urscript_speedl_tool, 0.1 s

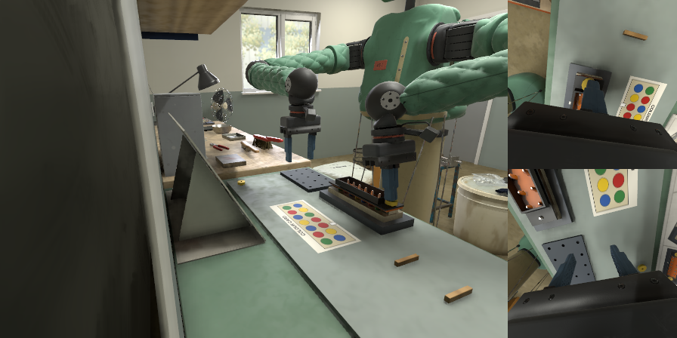R 133 203 768, 0 100 1, -93 0 -36, 64. L 306 244 554, 7 98 -18, -93 0 -36, 0. Base. Camera 1193, -1 30 95, 100 3 0

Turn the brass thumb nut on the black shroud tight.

speedl(in_tool([-0.003, -0.003, -0.003, 0.00, 0.00, 0.00]), a=5) # right
rq_move(106) # right
speedl(in_tool([0.035, -0.049, 0.005, 0.00, 0.00, 0.00]), a=5) # left
rq_move(255) # left
set_base([0.000, 0.000, 0.00])
